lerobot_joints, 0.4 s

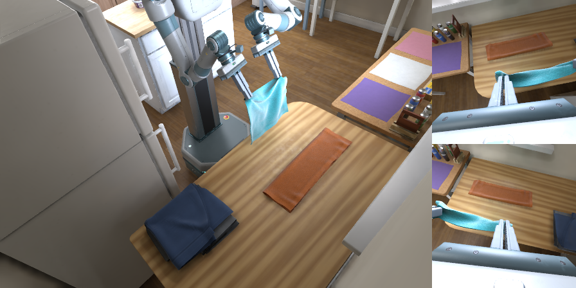R joints 8 -4 -7 136 -4 -110 -1, 534 -179 1083, 56 5 -82, 8 -100 0, 5. L joints 41 19 -68 126 14 -108 70, 535 24 1070, 57 -5 -82, -8 -100 0, 5. Torso joints 945. Base. Camera 1173 -855 1882, -53 38 -76, 69 71 -12
{"right_j1.pos": 8.3, "right_j2.pos": -4.1, "right_j3.pos": -6.7, "right_j4.pos": 135.9, "right_j5.pos": -4.3, "right_j6.pos": -109.9, "right_j7.pos": -0.7, "right_grip.pos": 4, "left_j1.pos": 41.0, "left_j2.pos": 18.6, "left_j3.pos": -68.0, "left_j4.pos": 126.0, "left_j5.pos": 14.4, "left_j6.pos": -107.8, "left_j7.pos": 70.1, "left_grip.pos": 4, "t1.pos": 945.2, "forward.pos": 0.0, "left.pos": 0.0, "turn_left.pos": 0.0}

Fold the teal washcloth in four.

{"right_j1.pos": 7.2, "right_j2.pos": -4.2, "right_j3.pos": -6.9, "right_j4.pos": 135.8, "right_j5.pos": -5.2, "right_j6.pos": -108.6, "right_j7.pos": -0.2, "right_grip.pos": 5, "left_j1.pos": 40.1, "left_j2.pos": 18.7, "left_j3.pos": -68.5, "left_j4.pos": 125.4, "left_j5.pos": 13.1, "left_j6.pos": -107.2, "left_j7.pos": 70.7, "left_grip.pos": 5, "t1.pos": 945.3, "forward.pos": -0.2, "left.pos": 0.1, "turn_left.pos": 0.0}
